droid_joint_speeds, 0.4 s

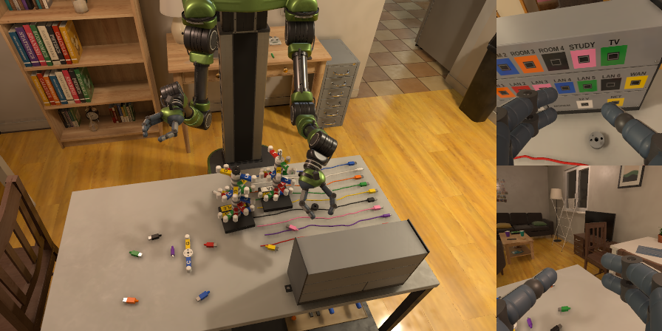R joints 29 9 141 35 -70 68, 569 -437 1097, 81 -58 -2, -57 -81 13, 44, tips 0 -31 145, 12 30 146, -12 30 147. L joints -8 45 70 31 -65 67, 885 84 950, 86 8 -50, -3 -98 -22, 44, tips 0 31 146, 12 -30 147, -12 -30 147. Torso joints 460. Base. Camera 1475 -298 1837, -68 15 -72, 19 98 2

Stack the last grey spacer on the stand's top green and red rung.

[0.00, 0.00, 0.00, 0.00, 0.00, 0.00, 0.65, 0.000, 0.000, 0.000, 0.000, 0.000, 0.000, 0.000, 0.000, 0.000, 0.06, 0.04, -0.68, 0.47, 0.29, -0.76, 0.65, 0.000, 0.000, 0.000, 0.000, 0.000, 0.000, 0.000, 0.000, 0.000, 0.000, 0.000, 0.000, 0.000]
